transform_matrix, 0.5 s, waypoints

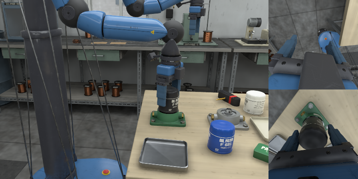R 499 -76 84, 0 0 -100, 23 97 0, 82. L 463 457 254, 0 0 -100, 0 -100 0, 94. Base. Camera 717 -828 398, -40 85 -34, 91 42 0
right matrix: -0.973 0.232 -0.002 0.499 0.232 0.973 -0.004 -0.076 0.001 -0.004 -1.000 0.084; gripper: 0.082
left matrix: 1.000 0.000 -0.001 0.463 0.000 -1.000 0.000 0.457 -0.001 0.000 -1.000 0.254; gripper: 0.094
base: 0.000 0.000 0.000

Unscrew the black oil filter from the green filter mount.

right matrix: -0.228 0.974 0.002 0.499 0.974 0.228 0.001 -0.076 0.000 0.002 -1.000 0.085
